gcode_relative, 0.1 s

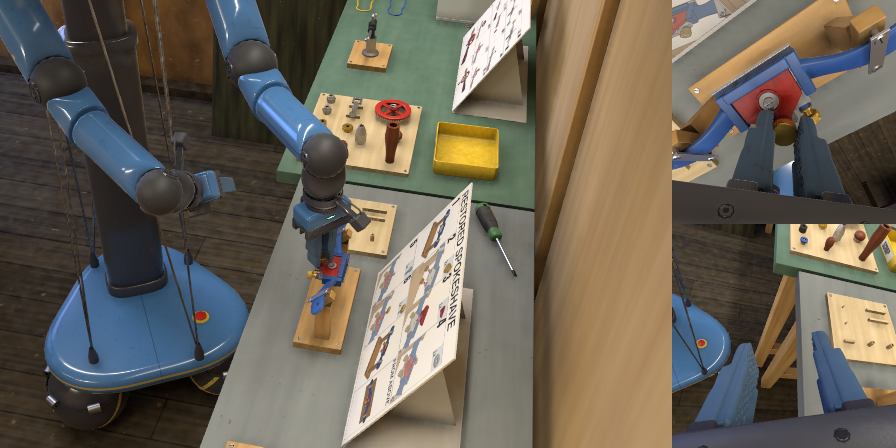R 496 130 196, -62 55 -56, 37 84 41, 46. L 667 280 138, 0 0 -100, 29 -96 0, 20. Base. Camera 1702 -115 1157, -70 29 -65, 34 94 4

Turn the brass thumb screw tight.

T2 G91 G1 X0.0 Y0.0 Z0.0 A0.0 B-0.2 C0.0 S29.7
